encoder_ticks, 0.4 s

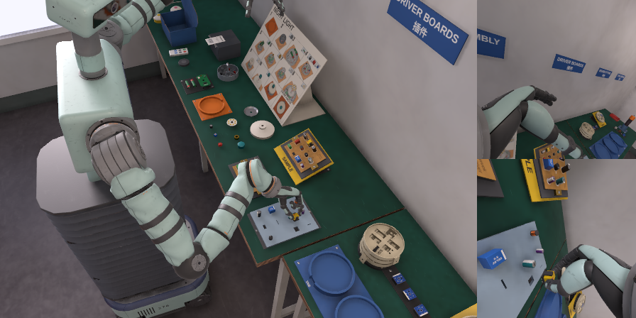R joints 21 42 -28 114 28 -102 55, 487 -324 62, 10 -56 -82, 99 10 5, 4, tips 12 28 104, 13 53 105, 5 37 56. L joints 78 65 -35 104 112 -59 92, 521 78 495, -9 -89 -44, -100 10 1, 81, tips 13 10 103, 18 -89 104, 3 -89 105. Torso joints 254. Base. Camera 142 -865 1056, 19 62 -76, 95 -31 -1
2286,2528,1734,3347,2365,889,2674,4,12,28,104,13,53,105,5,37,56,2938,2789,1653,3231,3321,1382,3096,81,13,10,103,18,-89,104,3,-89,105,254,0,0,2048

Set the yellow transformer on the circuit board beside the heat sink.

2331,2344,1660,3347,2310,700,2749,0,13,39,101,14,43,103,5,37,54,2939,2790,1653,3231,3321,1381,3096,81,13,10,103,18,-89,104,3,-89,105,254,0,0,2048
